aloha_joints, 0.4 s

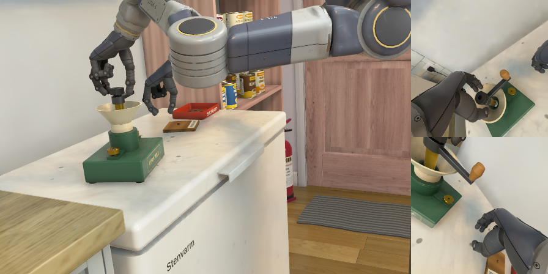R joints 38 74 -74 95 43 -85 46, 573 -167 955, 1 -9 -100, 100 2 0, 27, tips 14 26 124, 23 68 125, 6 68 125, -10 40 66, -21 39 60. L joints 15 89 -67 71 57 -82 39, 622 23 1050, 0 0 -100, -97 23 0, 47, tips 15 -16 125, 24 -77 125, 7 -78 125, -10 -40 66, -21 -39 60. Torso joints 541. Base. Camera 240 1001 1208, 18 -95 -27, -98 -16 -8
[0.254, 1.552, -1.172, 1.241, 0.999, -1.435, 0.673, 0.49, 0.015, -0.016, 0.125, 0.024, -0.077, 0.125, 0.007, -0.078, 0.125, -0.010, -0.040, 0.066, -0.021, -0.039, 0.060, 0.663, 1.283, -1.284, 1.653, 0.751, -1.489, 0.795, 0.28, 0.014, 0.026, 0.124, 0.023, 0.068, 0.125, 0.006, 0.068, 0.125, -0.010, 0.040, 0.066, -0.021, 0.039, 0.060, 0.541, 0.000, 0.000, 0.000]

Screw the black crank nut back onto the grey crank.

[0.180, 1.576, -1.225, 1.215, 0.890, -1.552, 0.984, 0.39, 0.015, -0.022, 0.125, 0.024, -0.072, 0.125, 0.007, -0.074, 0.125, -0.010, -0.040, 0.065, -0.021, -0.039, 0.060, 0.668, 1.274, -1.292, 1.654, 0.742, -1.481, 0.796, 0.28, 0.015, 0.025, 0.124, 0.023, 0.067, 0.125, 0.006, 0.067, 0.125, -0.010, 0.040, 0.066, -0.021, 0.040, 0.059, 0.545, 0.000, 0.000, -0.001]
